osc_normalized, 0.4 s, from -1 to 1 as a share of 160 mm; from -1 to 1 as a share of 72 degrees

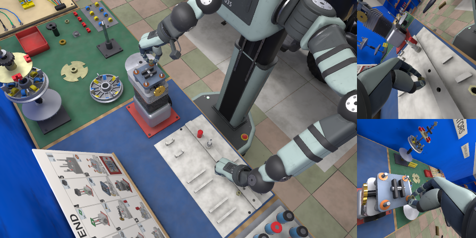R 446 -30 262, -1 0 -100, 64 -77 -1, 3, tips 14 28 104, 14 49 106, 6 38 53, -8 36 47. L 416 353 25, 0 0 -100, -19 98 0, 2, tips 13 -28 104, 14 -49 105, 5 -37 53, -8 -35 47. Base. Camera 723 452 880, -31 -37 -88, -80 59 4

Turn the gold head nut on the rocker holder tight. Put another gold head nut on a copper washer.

[-0.002, -0.001, 0.042, -0.001, 0.001, 0.083, 0.90, -0.007, -0.058, 0.016, -0.009, 0.066, 0.022, 0.000, 0.000, 0.000, 0.000, 0.000, 0.000, 0.023, -0.043, 0.243, -0.001, 0.001, 0.127, 1.00, 0.006, -0.002, 0.000, 0.000, 0.000, 0.000, 0.000, -0.006, -0.005, 0.000, -0.006, -0.005, 0.000, 0.000, 0.000]
